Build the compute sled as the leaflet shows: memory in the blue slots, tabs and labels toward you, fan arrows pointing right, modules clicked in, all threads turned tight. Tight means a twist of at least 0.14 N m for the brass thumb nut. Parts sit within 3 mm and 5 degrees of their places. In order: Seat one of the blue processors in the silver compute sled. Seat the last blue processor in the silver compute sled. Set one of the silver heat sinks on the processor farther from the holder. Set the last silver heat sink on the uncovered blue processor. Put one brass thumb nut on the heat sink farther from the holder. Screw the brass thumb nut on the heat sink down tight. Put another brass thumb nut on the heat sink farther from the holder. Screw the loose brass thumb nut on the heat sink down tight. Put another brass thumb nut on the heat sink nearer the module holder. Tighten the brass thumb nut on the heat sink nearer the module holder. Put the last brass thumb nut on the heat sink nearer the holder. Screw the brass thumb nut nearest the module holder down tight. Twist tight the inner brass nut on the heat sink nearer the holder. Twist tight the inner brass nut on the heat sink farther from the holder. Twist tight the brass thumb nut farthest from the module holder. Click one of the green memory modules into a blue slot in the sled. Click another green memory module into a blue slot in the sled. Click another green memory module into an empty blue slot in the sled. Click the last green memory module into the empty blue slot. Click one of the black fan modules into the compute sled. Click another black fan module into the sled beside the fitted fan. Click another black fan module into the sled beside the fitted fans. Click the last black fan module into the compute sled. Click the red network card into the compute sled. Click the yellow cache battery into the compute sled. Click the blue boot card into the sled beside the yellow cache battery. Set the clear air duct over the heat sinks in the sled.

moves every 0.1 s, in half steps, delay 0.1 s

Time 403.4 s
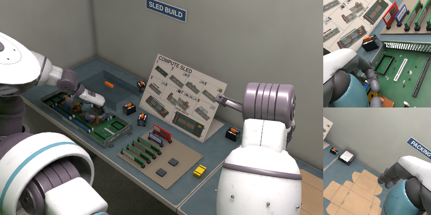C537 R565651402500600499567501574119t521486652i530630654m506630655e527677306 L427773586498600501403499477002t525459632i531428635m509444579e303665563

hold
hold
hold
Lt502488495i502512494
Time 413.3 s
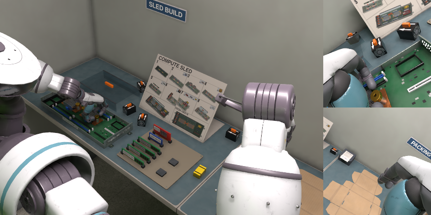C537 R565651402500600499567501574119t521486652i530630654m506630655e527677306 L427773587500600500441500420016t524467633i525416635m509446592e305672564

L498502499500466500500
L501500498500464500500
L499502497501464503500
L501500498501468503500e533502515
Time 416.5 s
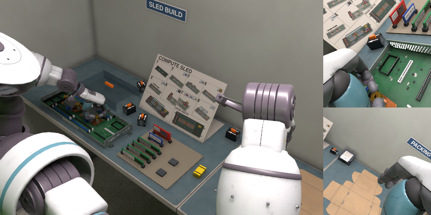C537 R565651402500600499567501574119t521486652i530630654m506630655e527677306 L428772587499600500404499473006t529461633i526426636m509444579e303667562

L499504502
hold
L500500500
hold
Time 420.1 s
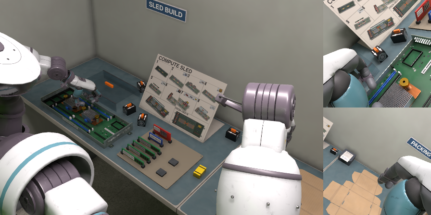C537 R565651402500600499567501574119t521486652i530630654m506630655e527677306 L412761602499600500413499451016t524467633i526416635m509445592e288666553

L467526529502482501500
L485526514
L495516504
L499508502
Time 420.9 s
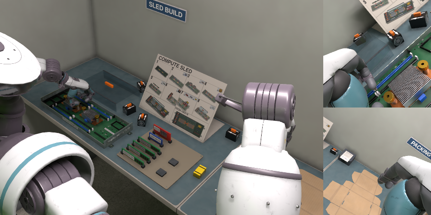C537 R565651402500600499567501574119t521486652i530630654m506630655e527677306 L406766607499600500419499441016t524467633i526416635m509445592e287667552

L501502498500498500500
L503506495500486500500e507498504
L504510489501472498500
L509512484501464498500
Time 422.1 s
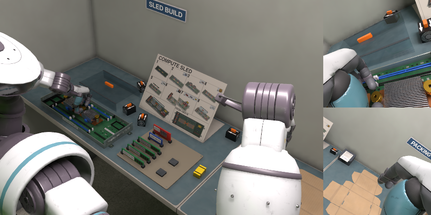C537 R565651402500600499567501574119t521486652i530630654m506630655e527676306 L408772603500600501466501406016t524467633i526416635m509445592e295669558

hold
hold
L500500500
Lt500499500i500502500
L500500500499498502500t500496500i500505500
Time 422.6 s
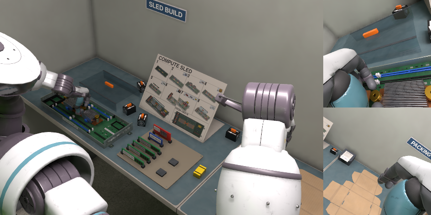C537 R565651402500600499567501574119t521486652i530630654m506630655e527677306 L408773603500600501475501403016t524467633i526416635m509445592e297669559

hold
L502498501497498501500t500496500i501505500
Li501505500
L500500500500500500500t500498500i501505500
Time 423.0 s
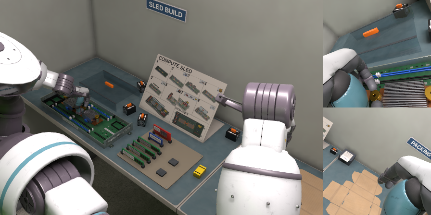C537 R565651402500600499567501574119t521486652i530630654m506630655e527677306 L408773603500600499476499403009t524463633i526422636m509445592e298669560

L498502499500502500500t500502500i500501500
L500502500500516500500t501496498i501506497m500500499
L500500500500530500500t501490495i502511494m500501496
L500500500500534500500t502485493i503516492
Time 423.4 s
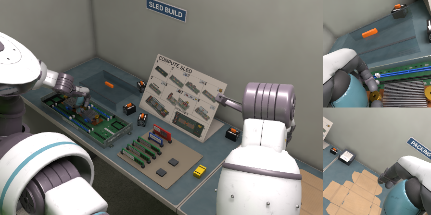C537 R565651402500600499567501574119t521486652i530630654m506630655e527677306 L408773603499600500472499404008t524463633i527424636m509445592e297669559

L500500500500536500500i503515492m500500496
L500498500501536498500t500484494i503517492m500500496
L500500500499536497500m500500496
L501500498498536499500m500500496
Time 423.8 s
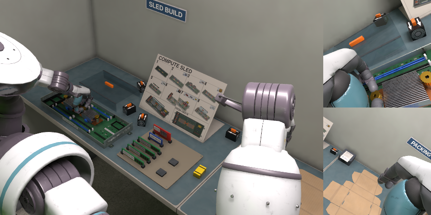C537 R565651402500600499567501574119t521486652i530630654m506630655e527677306 L408773604499600500448500415005t526461632i527425635m509446587e293669556

L500500500500536500500i503517491m500500496
L501500503498536499500
L500500504498536499500m500500497e498492499
L498500503498536499500
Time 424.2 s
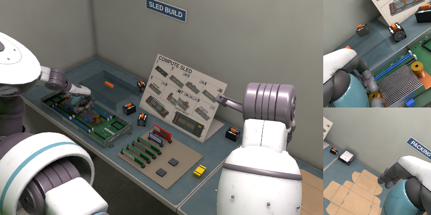C537 R565651402499600499567501574119t521486652i530630654m506630655e527677306 L409773603499600500425499434004t526460633i528426635m509446582e291668555

L501500503500536500500m500499498
L501500503500536500500
L501500503498536499500
L501500503498538499500
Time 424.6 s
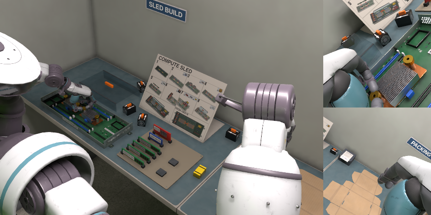C537 R565651402500600499567501574119t521486652i530630654m506630655e527677306 L409773604499600500411499454004t526460633i528426636m509445580e291667555

L501500503500534500500
L501500503500522500500
hold
hold
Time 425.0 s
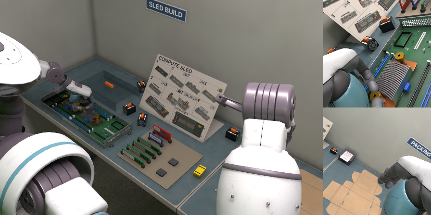C537 R565651402500600499567501574119t521486652i530630654m506630655e527677306 L409773604499600500403499474005t527461633i528426636m509445579e293667556

hold
Lt499492497i501509496
Lt500500499i500501500
Lt500501500i500499500
hold
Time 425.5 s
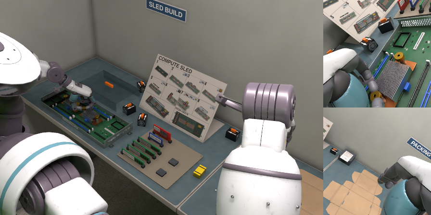C537 R565651402500600499567501574119t521486652i530630654m506630655e527677306 L409773604499600500403499475005t528461633i527426636m509445579e293667556

Lt499500500i500499499
Lt499501500
Lt500505500i500495500m500500501
Lt498509502i499491500m500501506
Lt497506500i498492499m500500507
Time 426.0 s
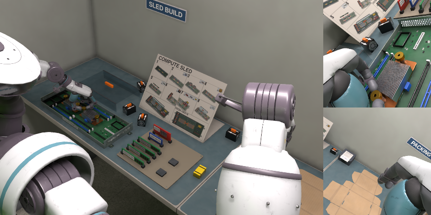C537 R565651402500600499567501574119t521486652i530630654m506630655e527677306 L409773604499600500403499475010t527464633i527423636m509445580e293667556

Lt497501500i498496500m500500508
Lt498498499i499500500m500500507
Lm500500506
Lt500499500
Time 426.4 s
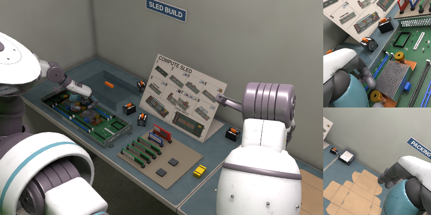C537 R565651402500600499567501574119t521486652i530630654m506630655e527677306 L409773604499600500403499475017t524468633i525416635m509446590e293667556

hold
hold
L500490500
L500476500
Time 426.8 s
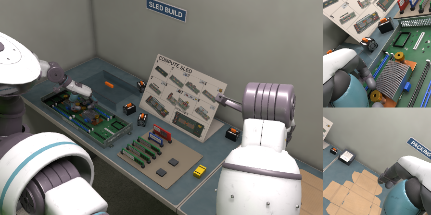C537 R565651402500600499567501574119t521486652i530630654m506630655e527677306 L409773604499600500403499475017t524468633i525416635m509445593e293667556

L495460504500496500500
L487450511500488500500
L476456521500480500500
L470470529501472498500
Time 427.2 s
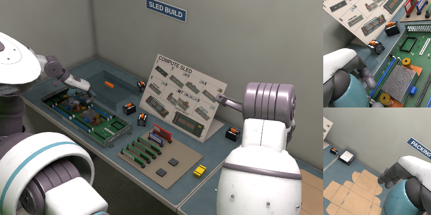C537 R565651402500600499567501574119t521486652i530630654m506630655e527677306 L407764606499600500405499470016t524468633i525416635m509445593e289666554

L465484533501468498500
L465494533500468500500
L469510530500472500500
L474522524500478500500
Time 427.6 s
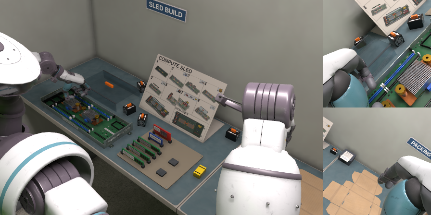C537 R565651402500600499567501574119t521486652i530630654m506630655e527677306 L399762613500600500416500446016t524468633i525416635m509445593e283667549

L483526513500486500500
L493524505502494501500
L499514502
hold
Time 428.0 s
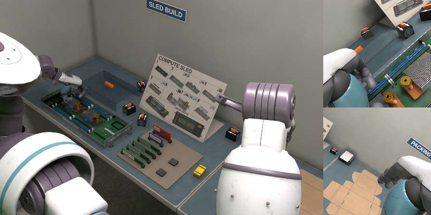C537 R565651402500600499567501574119t521486652i530630654m506630655e527677306 L397766615500600500419500441016t524468633i525416635m509445593e283667549

hold
hold
L501506494500484500500
L504510489500470500500
L508512486500464500500
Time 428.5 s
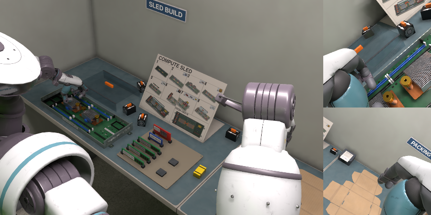C537 R565651402500600499567501574119t521486652i530630654m506630655e527677306 L397767615500600500422500437016t524468633i525416635m509445593e283667550

L510512487500464500500
L509514489500464500500
L505516491502462501500
L501514494502462501500
